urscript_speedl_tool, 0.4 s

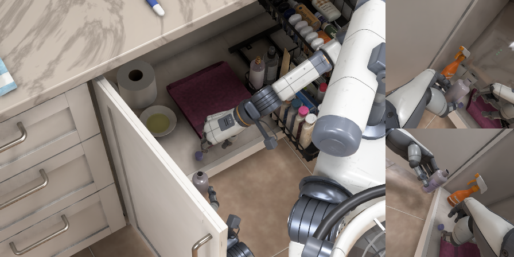R 23 1474 861, -15 98 11, -95 -11 -30, 22, tips 15 21 124, 15 72 125, 6 43 75, -10 40 66, -21 39 60. L -17 1471 734, 7 28 96, 100 1 -7, 32, tips 14 -23 124, 19 -70 125, 4 -70 125, -13 -67 122, -28 -66 110. Camera 1585, -2 85 53, 100 2 0

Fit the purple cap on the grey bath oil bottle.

speedl(in_tool([-0.075, 0.060, 0.122, 0.27, 0.30, 0.42]), a=5) # right
rq_move(196) # right
set_thumb([0.000, 0.000, 0.000]) # right
set_index([0.000, 0.000, 0.000]) # right
set_middle([0.000, 0.000, 0.000]) # right
set_ring([0.000, 0.000, 0.000]) # right
set_little([0.000, 0.000, 0.000]) # right
speedl(in_tool([0.000, 0.000, 0.000, 0.00, 0.00, 0.00]), a=5) # left
rq_move(210) # left
set_thumb([0.000, 0.000, 0.000]) # left
set_index([0.000, 0.000, 0.000]) # left
set_middle([0.000, 0.000, 0.000]) # left
set_ring([0.000, 0.000, 0.000]) # left
set_little([0.000, 0.000, 0.000]) # left
